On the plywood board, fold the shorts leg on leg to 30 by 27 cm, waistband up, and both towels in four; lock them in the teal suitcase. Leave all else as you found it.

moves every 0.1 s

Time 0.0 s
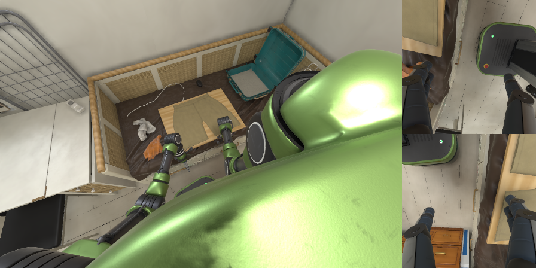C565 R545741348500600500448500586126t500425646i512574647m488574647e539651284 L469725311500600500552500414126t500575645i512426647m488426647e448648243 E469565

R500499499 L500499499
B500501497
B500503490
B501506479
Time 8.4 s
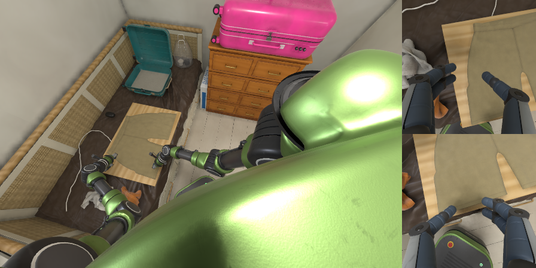C565 R421746308452585522541500591047t500468645i512531647m488531647e522652282 L349729301464591521549500587047t500533645i512469647m488469647e430652228 E469565

Re503508499
hold
Re505511498 L501498500e503511498
Re506513498 Le503512498
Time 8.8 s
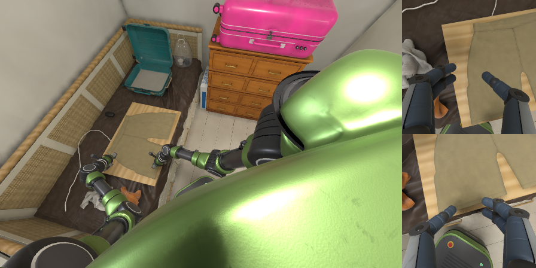C565 R421744309452585522541500591047t500468645i512531647m488531647e523652282 L349727301464591521549500587047t500533645i512469647m488469647e430652228 E469565

Re507516497 Le504515498
Re507516497 Le503515498
Re507517497 L501498500e503516498
R501499499e508518497 Le503518498
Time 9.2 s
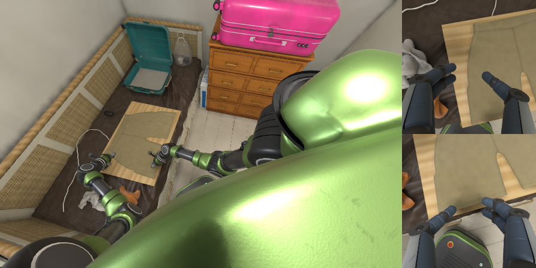C565 R419739311452585522542500591047t500468645i512531647m488531647e523652282 L347721304464591521550500587047t500533645i512469647m488469647e429652229 E469565

Re508520497 Le503519498
Re508521497 Le503521498
Re508523497 Le503522498
R501499500e507524497 L501499499e503523498
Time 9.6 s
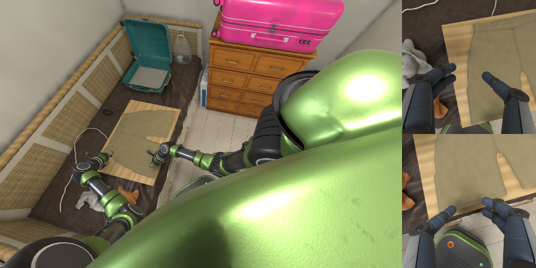C565 R418733312452585522541500591047t500468645i512531647m488531647e525653283 L346716305463591521549500587047t500533645i512469647m488469647e429653230 E469565

Re507525497 Le502524499
Re507526497 Le502525499
Re506527497 Le501526499
Re506528497 Le501527500
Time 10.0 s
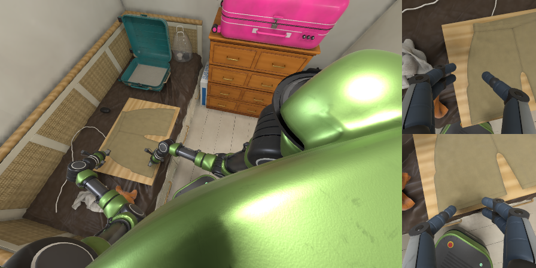C565 R417725311452585522542500591047t500468645i512531647m488531647e526654280 L345708304464591521550500587047t500533645i512469647m488469647e428653228 E469565

Re505528498 Le500527500
Re505528498 Le500527501
Re504528498 Le499527501
Re503528499 Le498527501
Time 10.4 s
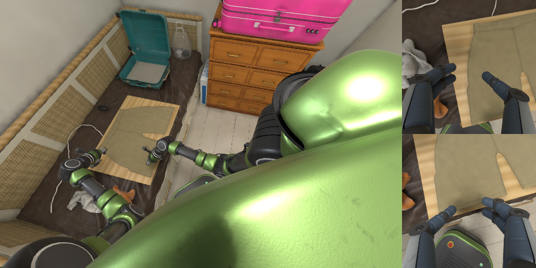C565 R417716310452585522541500591047t500468645i512531647m488531647e529654279 L346699302463591520549500587047t500533645i512469647m488469647e430653227 E469565

Re503528499 Le498527502
Re502528499 Le497527502
Re501528500 Le497527502
Re500528500 Le496527503
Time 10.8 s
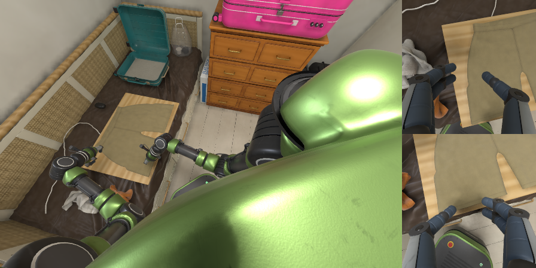C566 R420708309452585522542500591047t500468645i512531647m488531647e532654276 L348691302464591521550500587047t500533645i512469647m488469647e430653227 E469565

Re500528500 Le496527503
Re499528501 Le495527504
Re498528501 Le494527504
Re498528501 Le494527504
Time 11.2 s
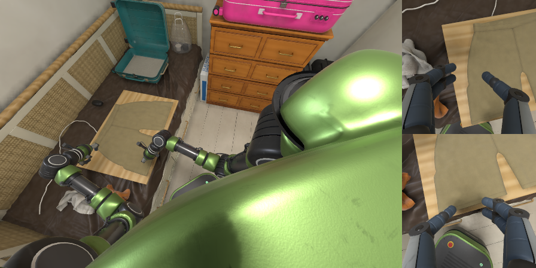C565 R417703313452585522542500591047t500468645i512531647m488531647e530659281 L345686306463591521549500587047t500533645i512469647m488469647e426656232 E469565

Re497528501 Le493526505
Re496528502 Le493526505
Re496528502 Le492526505
Re495528502 Le492526506
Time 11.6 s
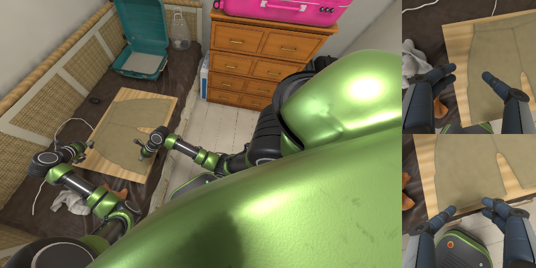C565 R416689312452585522542500591047t500468645i512531647m488531647e528654279 L344672305464591521550500587047t500533645i512469647m488469647e423651232 E469565

Re494528503 Le491525506
Re494527503 Le491525507
Re493527503 Le491524507
Re493527504 Le490524507
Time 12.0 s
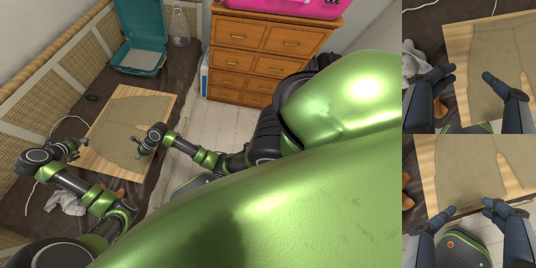C565 R416679311452585522542500591047t500468645i512531647m488531647e526653280 L344662304464591521550500587047t500533645i512469647m488469647e420649234 E469565

Re492527504 Le489524508
Re491527504 Le489524508
Re491527504 Le488523508
Re490526505 Le488523508
